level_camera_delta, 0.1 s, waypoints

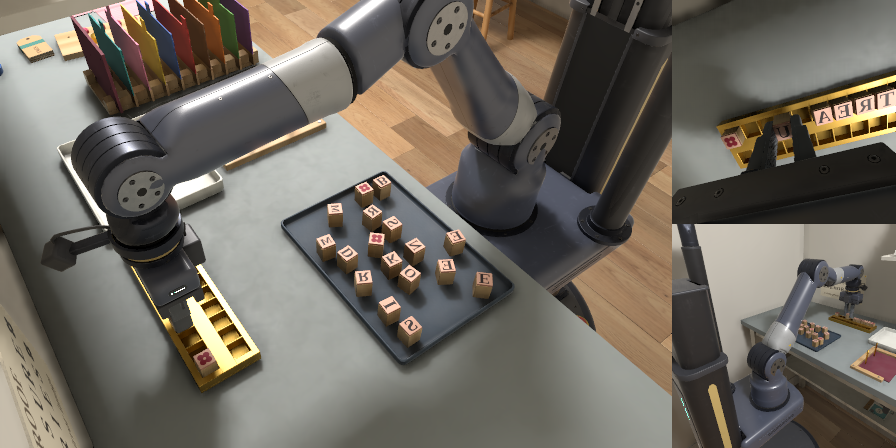R -182 550 366, 0 100 0, -57 0 82, 19. Base. Camera 1390, 0 74 68, 100 0 0

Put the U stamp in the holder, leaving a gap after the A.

R501512500500501500496 B500500500
